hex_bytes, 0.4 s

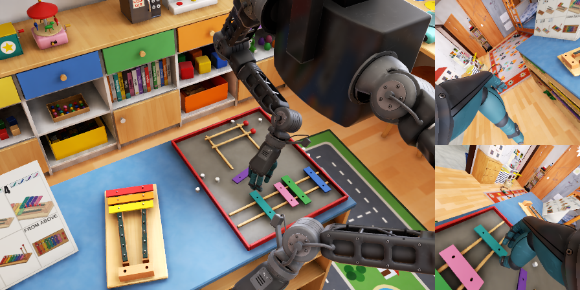R 152 1098 928, -1 100 1, -69 0 -72, 26, tips 15 26 124, 24 67 125, 7 68 126, -10 40 66. L 75 932 443, 0 100 0, 86 0 50, 96, tips 15 12 123, 21 -106 124, 4 -106 125, -13 -107 122. Camera 1171, 1 71 71, 100 -1 0

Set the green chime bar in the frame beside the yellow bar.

A9844E8407A3818AB8B98800800800800800800800800800800800800800800800800800800000800800800800800800800800800800800800
